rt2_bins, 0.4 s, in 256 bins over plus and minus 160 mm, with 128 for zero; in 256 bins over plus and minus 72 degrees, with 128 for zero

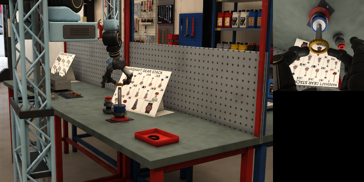R 455 324 216, 26 22 -94, -64 77 0, 46, tips 0 -36 158, 30 95 176, 0 34 161, -30 96 176. Camera -356 -1657 544, 41 89 -17, 91 -42 1

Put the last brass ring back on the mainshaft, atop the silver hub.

0 129 128 120 128 128 128 202 128 128 128 128 128 128 128 128 128 128 128 128
